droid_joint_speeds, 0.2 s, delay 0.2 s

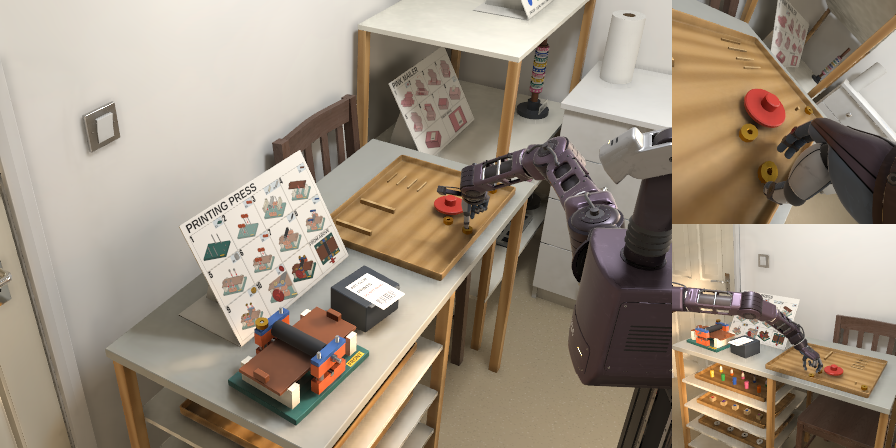R joints 74 92 -116 61 66 -48 96, 220 -731 47, 0 0 -100, -25 -97 0, 39, tips 12 14 104, 20 65 105, 5 65 105, -8 34 55, -18 33 50. Torso joints 634. Base. Camera 475 992 1153, 5 -83 -55, -100 -6 0

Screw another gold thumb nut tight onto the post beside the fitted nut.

[-0.15, -0.14, -0.11, -0.15, 0.15, 0.19, 0.06, 0.54, -0.001, 0.012, 0.000, -0.004, -0.016, 0.000, -0.001, -0.015, 0.001, 0.000, 0.000, 0.000, 0.000, 0.000, 0.000, 0.000, 0.000, 0.000, 0.00]
